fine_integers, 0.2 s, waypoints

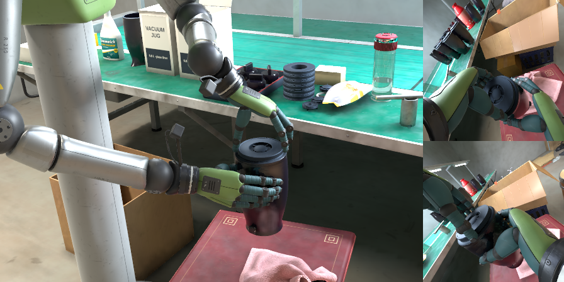R 449 -99 692, 60 75 -28, 78 -62 1, 96, tips 15 -12 123, 21 110 122, 3 110 123, -13 107 122, -28 100 104. L 461 -88 758, 3 2 -100, -100 -2 -3, 91, tips 16 9 124, 21 -98 126, 3 -97 125, -12 -94 122, -27 -94 107. Camera 567 -1081 1244, -19 89 -42, 98 18 -7
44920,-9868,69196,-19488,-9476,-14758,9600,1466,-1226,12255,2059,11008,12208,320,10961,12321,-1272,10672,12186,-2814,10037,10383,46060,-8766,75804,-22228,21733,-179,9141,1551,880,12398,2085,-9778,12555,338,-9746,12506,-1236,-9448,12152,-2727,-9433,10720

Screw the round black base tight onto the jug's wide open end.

44805,-9836,69325,-19436,-9516,-14777,9218,1329,1566,12456,2082,8308,12802,404,9849,12455,-1114,9485,12431,-2815,10041,10380,46125,-8930,75748,-17223,25918,-301,7641,1521,-1329,12747,2079,-8360,12654,420,-9044,12528,-1236,-8991,12153,-2764,-9199,10872
